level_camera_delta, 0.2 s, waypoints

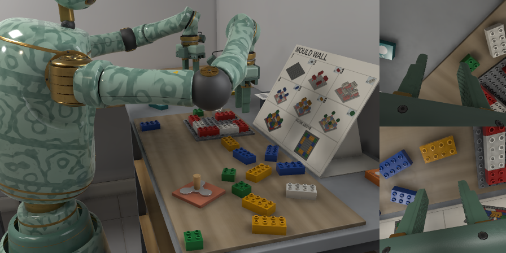R 139 327 1060, 0 100 1, -23 0 97, 41. L -5 322 1439, 1 100 -1, 68 -1 -73, 41. Base. Camera 459, -1 34 94, 100 3 0

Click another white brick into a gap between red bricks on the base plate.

R536500405499500500500 L562511460501465500500 B500500500
